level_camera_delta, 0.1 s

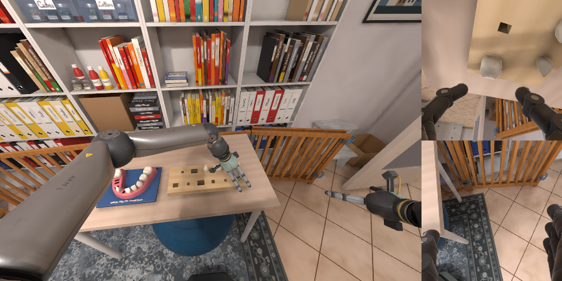R 504 480 255, 9 73 67, 100 -5 -8, 126, tips 0 -75 145, 23 74 147, 0 74 147, -23 74 147. L 124 594 441, 43 89 13, -31 1 95, 58, tips 0 39 145, 23 -100 131, 0 -37 147, -23 -102 129. Base. Camera 1441, 0 66 75, 100 0 0

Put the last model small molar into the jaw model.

R500500500500500500500 L517508500500501499501t500501500i500497497m500500500r500500500 B500500500
